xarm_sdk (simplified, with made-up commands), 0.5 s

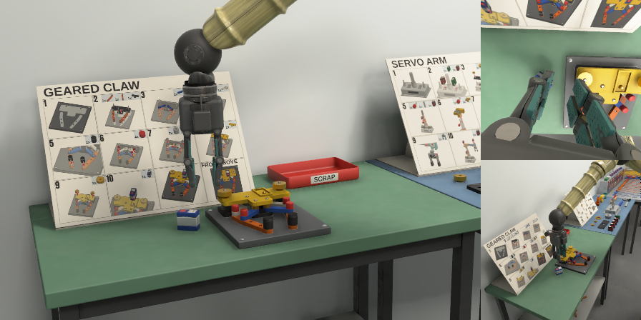R 892 -23 861, 0 0 -100, -71 -70 0, 34. Base. Camera 55 869 1188, 62 -74 -24, -77 -63 -4
arm.set_servo_cartesian([892.0, -22.6, 860.9, -179.9, -0.1, -45.6])
arm.set_gripper_position(255)
base.move(0.0, 0.0, 0.0)

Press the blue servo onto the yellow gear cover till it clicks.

arm.set_servo_cartesian([901.6, 7.5, 846.0, -180.1, 0.0, 3.2])
